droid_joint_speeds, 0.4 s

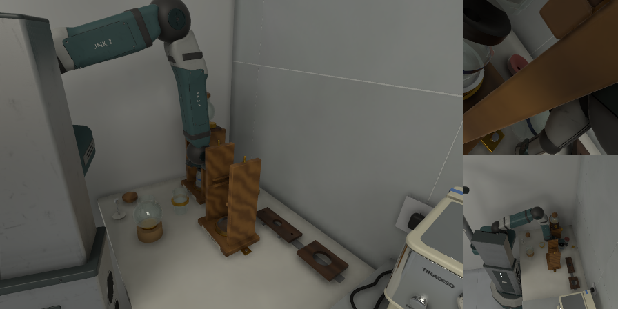R joints 73 62 113 -37 -11, 221 -495 33, -8 -14 -99, 44 -89 9, 76, tips 15 1 125, 21 92 125, 4 92 125. Torso joints 709. Base. Camera -520 -253 540, 87 -28 -41, -29 -96 4

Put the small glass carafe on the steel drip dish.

[0.00, 0.01, -0.01, 0.00, 0.00, 0.30, 0.000, 0.011, 0.000, 0.000, -0.013, 0.000, 0.000, -0.015, 0.000, 0.000, 0.000, 0.000, 0.000]
